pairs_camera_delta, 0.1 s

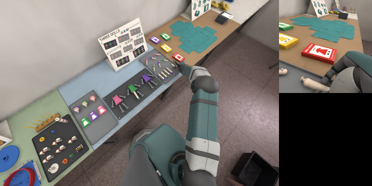R 344 -257 971, -36 -1 93, 76 -59 28, 8, tips 15 30 124, 15 63 125, 6 43 74. Base. Head 53 66. Camera 1601, 0 -41 -91

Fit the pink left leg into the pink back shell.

position x=+0 y=+0 z=+1 rotation rx=+0.0 ry=-0.1 rz=+0.0 grip=-7 thumb thumb_x=+0 thumb_y=+4 thumb_z=+0 index index_x=+1 index_y=-5 index_z=+0 middle middle_x=+0 middle_y=+0 middle_z=+0 | base forward=+0 left=+0 turn_left=+0.0 | head pan=-0.1 tilt=+0.0
